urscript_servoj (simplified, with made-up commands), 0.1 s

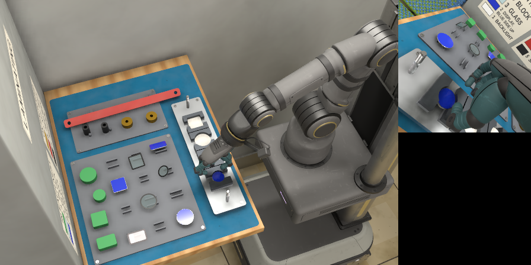R joints 2 -28 12 135 1 36 11, 375 72 858, 0 3 -100, 100 0 0, 20, tips 14 16 91, 14 62 92, 5 36 62. Torso joints 338. Base. Camera 614 655 1980, -18 -52 -83, -94 33 0
servoj([0.0267, -0.4944, 0.2115, 2.3567, 0.0112, 0.6309, 0.1965])
rq_move(191)
set_thumb([0.014, 0.016, 0.091])
set_index([0.014, 0.062, 0.092])
set_middle([0.005, 0.036, 0.062])
set_torso([0.338])
set_base([0.000, 0.000, 0.0000])

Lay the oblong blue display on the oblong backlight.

servoj([-0.0769, -0.3687, -0.1279, 2.2641, 0.2167, 0.6138, -0.1257])
rq_move(159)
set_thumb([0.011, 0.010, 0.091])
set_index([0.013, 0.069, 0.091])
set_middle([0.005, 0.037, 0.062])
set_base([0.000, 0.000, 0.0002])
